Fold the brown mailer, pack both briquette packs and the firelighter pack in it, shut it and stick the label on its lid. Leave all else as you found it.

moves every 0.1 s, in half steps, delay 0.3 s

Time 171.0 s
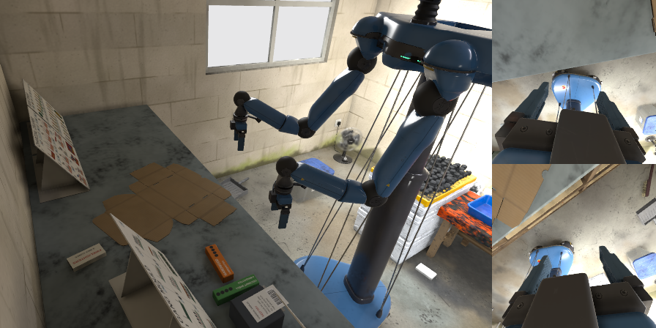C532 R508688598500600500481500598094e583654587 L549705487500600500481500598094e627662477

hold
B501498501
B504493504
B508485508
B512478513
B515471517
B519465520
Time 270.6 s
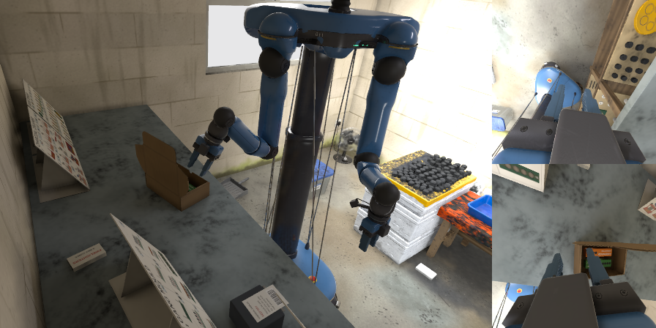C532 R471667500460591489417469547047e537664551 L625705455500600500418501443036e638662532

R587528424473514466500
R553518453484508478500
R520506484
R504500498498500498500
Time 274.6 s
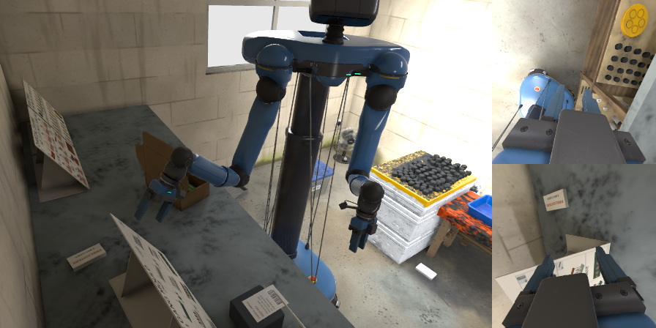C532 R433685452456581462560559554081e507682521 L622717463496598481418486445036e641690546

R410502476474560482500
R410518480472560480500
R410534484472558480500
R414554491470556479500
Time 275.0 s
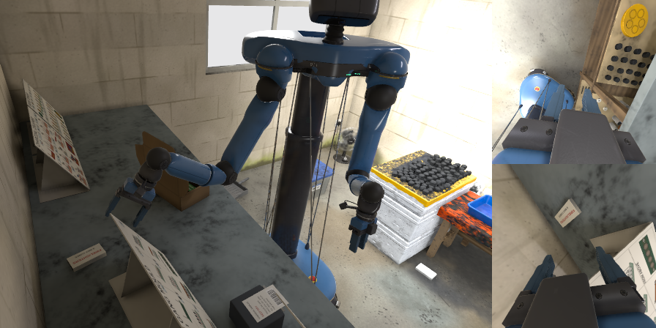C532 R414681446451581468583555510081e494672511 L622717463496598481418486445036e641690546

R422570497468554477500
R436584503462550477500
R452586505462544481500
R474556504476528488500
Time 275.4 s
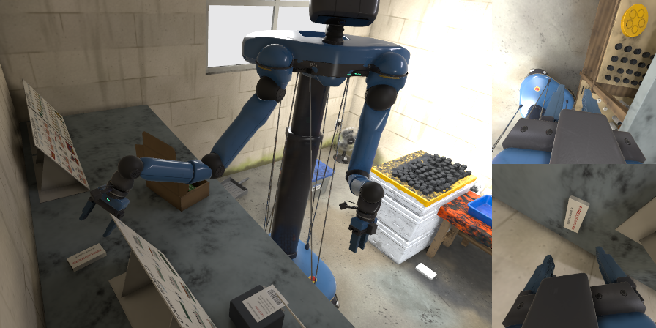C532 R394689442451583473584538461081e483662506 L622717463496598481418486445036e641690546

R494518500490510496500
hold
R502498500
hold
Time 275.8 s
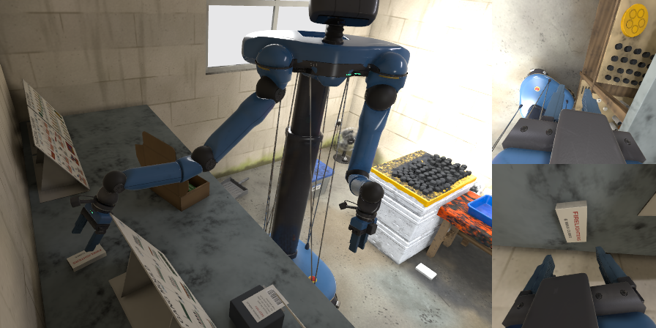C532 R383705443453582468571513430081e476656507 L622717463496598481418486445036e641690546

hold
R500502500
R500502498 L500500498
hold
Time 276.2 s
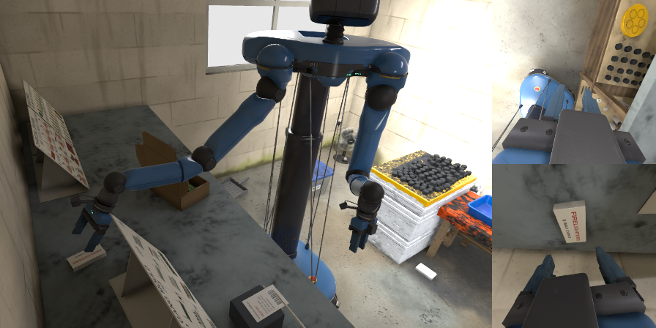C532 R383705443453582467570512430081e476656507 L622717463496598481418486445036e641690546

R500498500
hold
hold
R498546500500500500492
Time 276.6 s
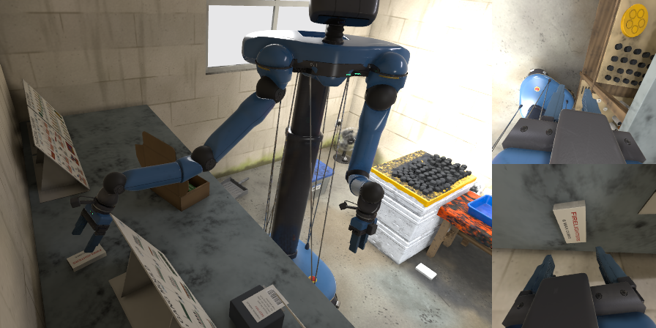C532 R383705442453582467570512430081e476656507 L622717463496598481418486445036e640690546

R498586500500502500500
R500578502
R500550500500500500460
R500524500500500500460
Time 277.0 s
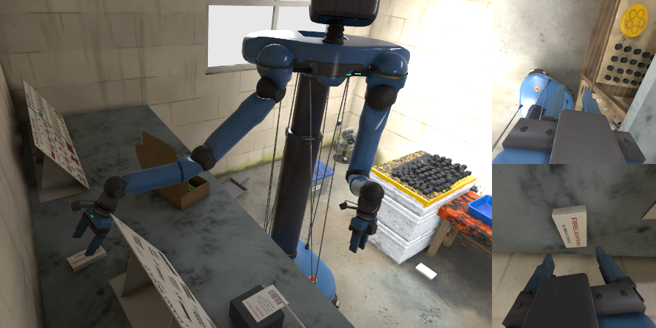C532 R383712443454582467570512430081e475655507 L622717463496598481418486445036e640690546

R500504502500500500460
R502502502500500500490
R500498500500500500490
R500482500500500500490
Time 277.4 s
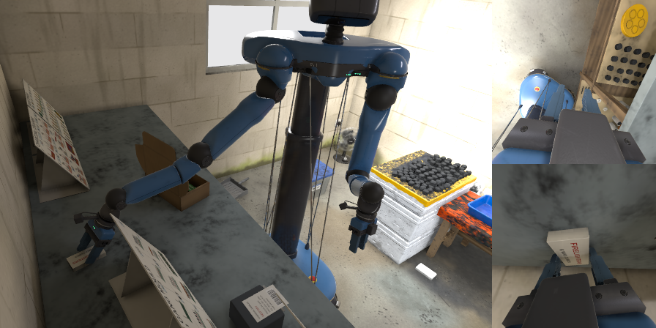C532 R382721442453582467570512429055e473652505 L622717463496598481418486445036e640690546

R500458500
R500430500
R500412500
R502440502
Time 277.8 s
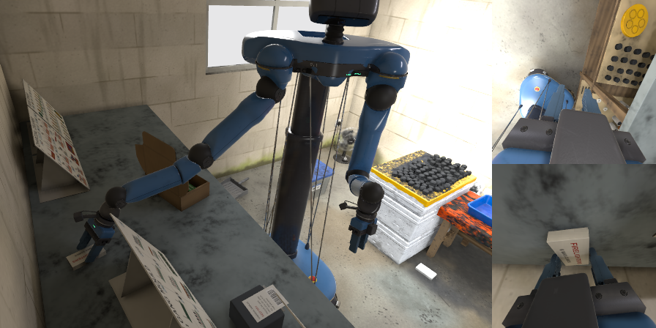C532 R382719443453582467570512429055e474653506 L622717463496598481418486445036e640690546

hold
hold
hold
R520452508516498508500
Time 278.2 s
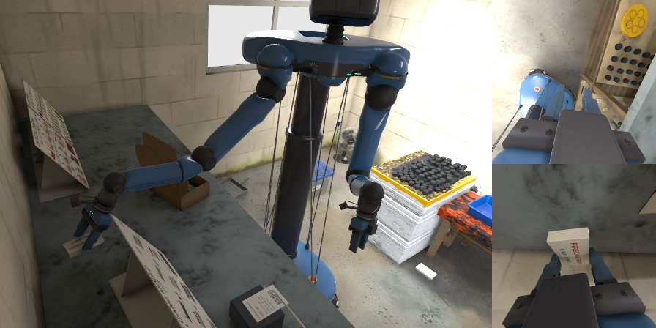C532 R383705443453582467570512429055e476656507 L622717463496598481418486445036e640690546

R546408517530496515500
R569408529530494517500
R585428537526492518500
R595446538520488516500
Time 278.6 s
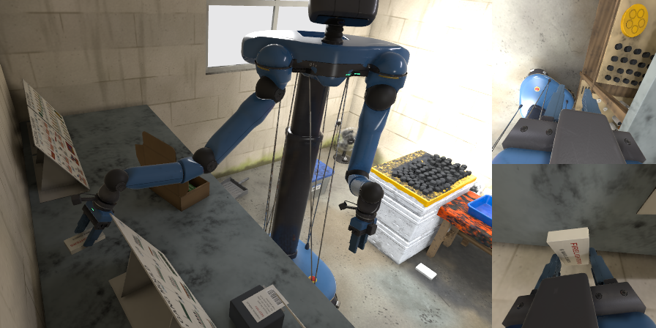C532 R385699444450583473570520432055e477658507 L621717463497598481418486445036e640690546

R603458540514486514500
R607468540510484512500
R613472536506482508500
R616476528504478506500
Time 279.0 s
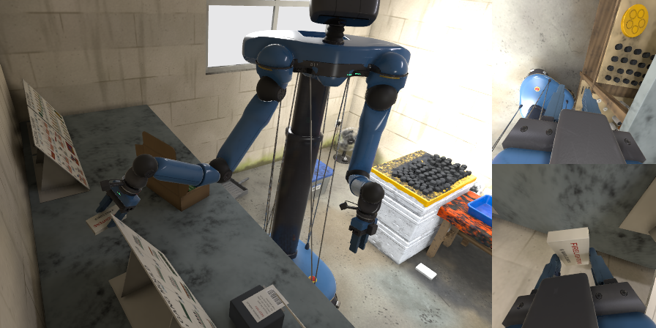C532 R405684451441579483571540442055e491669509 L622717463496598481418486445036e640690546

R618480522502474506500
R620482512500470504500
R622484504498468502500
R624490494498466500500
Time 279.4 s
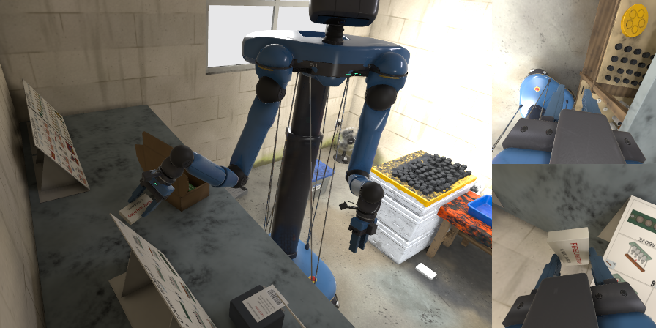C532 R430678458439576477576547455055e506680518 L622717463496598481418486445036e640690546

R624492488498464500500
R626494480496462500500
R628496476496462500500
R628498474498464498500
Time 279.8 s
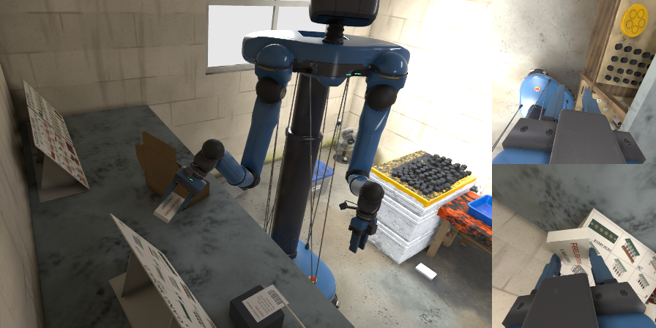C532 R457675458445574461584548475055e520687527 L622717463496598481418486445036e640690546

R626500472500462496500
R626502472500462496500
R628500474500462496500
R630498478500462494500
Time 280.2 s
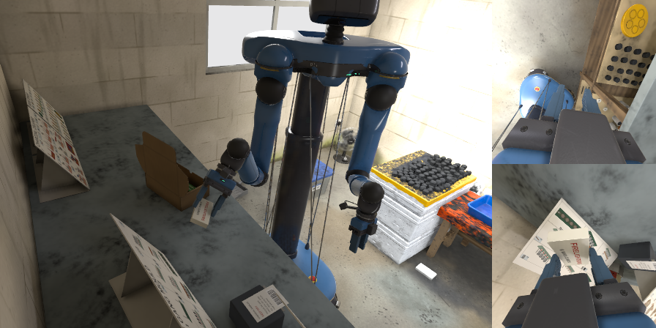C532 R484674453458573446588548498055e528689534 L622717463496598481418486445036e640690546

R630494480500460494500
R630492482500460494500
R630492484502460494500
R632490486502460494500
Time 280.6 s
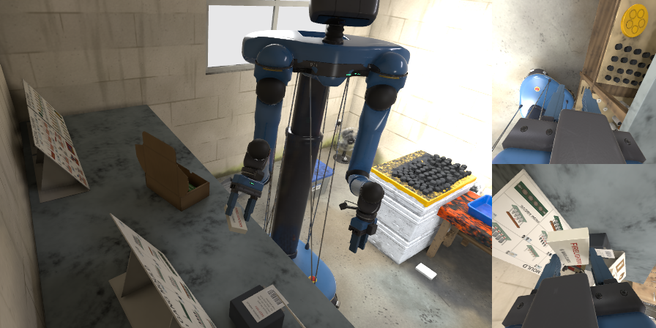C532 R512674447477574437586545522055e532689537 L622717463496598481418486445036e640690546

R632490488502460494500
R630490490504460494500
R624488492504462494500
R582492495502474494500
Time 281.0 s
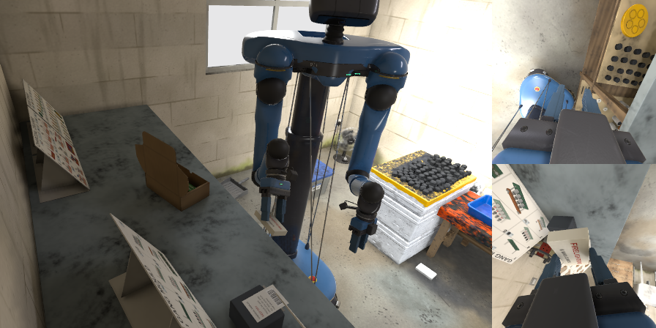C532 R541672443499575434577542547055e535689534 L622717463496598481418486445036e640690546

R530496497
R504498500
hold
hold
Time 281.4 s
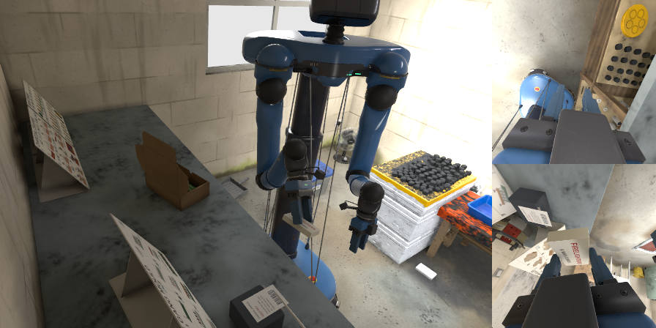C532 R562670442516577438566539564055e540688527 L622717463496598481418486445036e640690546

B494497496
B484493490
B472488482
L494492508498500500500 B461483475
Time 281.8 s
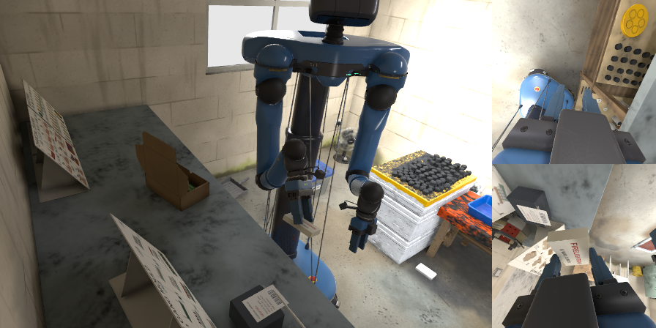C532 R561670442516576438566538564055e540688527 L622717463496598481418486445036e640690546

L494492510 B454480471
B451479469
B451479469
B455481471
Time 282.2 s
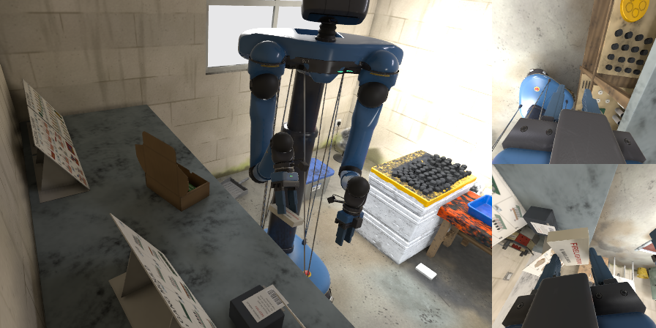C532 R547671457512577437570538560055e532688540 L609717474495598481415486450036e634690554

B462484476
B472488481
B484493489
B494496495
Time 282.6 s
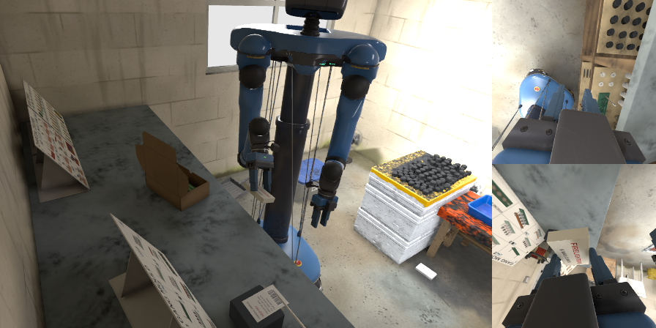C532 R527670483507576436575538553055e520688567 L590716494493598481410486458036e622690571

B497495496
B494490493
B489484488
B484478483
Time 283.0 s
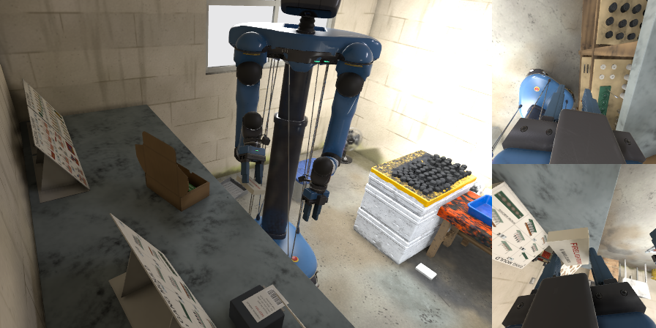C532 R521670491505576435577539551055e516688578 L584716500493598481409486461036e618690578

B480472478
B477468475
B475465472
B474463470
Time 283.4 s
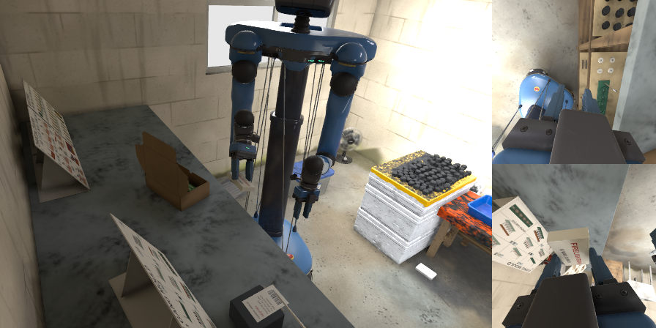C532 R509670499502577436579538548055e509688585 L573717506492598482407486465036e611690582

B472461468
B471459467
B470458467
B471459468
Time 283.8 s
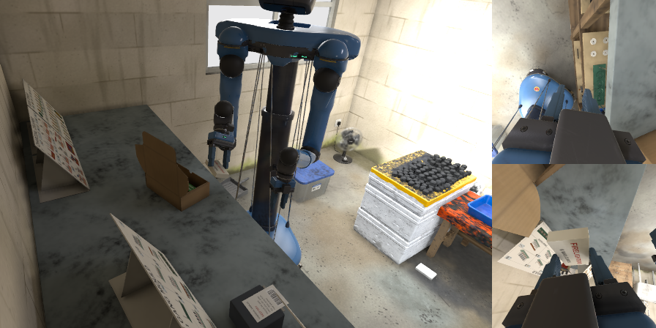C532 R485670518496576436583538541055e493688604 L549717519490598483405486473036e595690592

B472461468
B474464470
B476467473
B479471476
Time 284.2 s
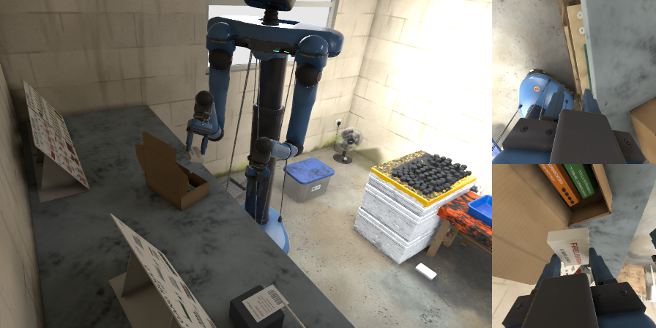C532 R460670544490576436587538532055e477688627 L524716539489598484402486483036e577690605

B483475480
B486480484
B490485489
B494491493
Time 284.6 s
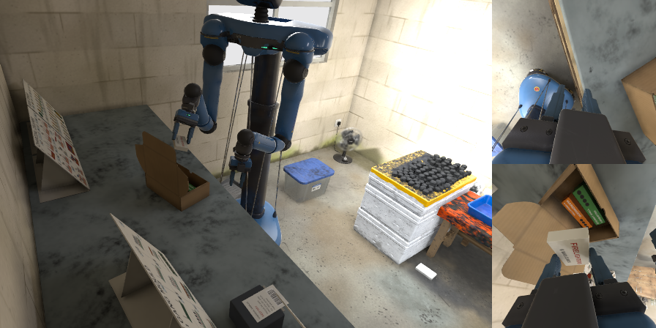C532 R443670565485576437589538525055e465688648 L506717555487598485401486491036e563690617

hold
hold
R510528466507484493500
R513556441514468484500
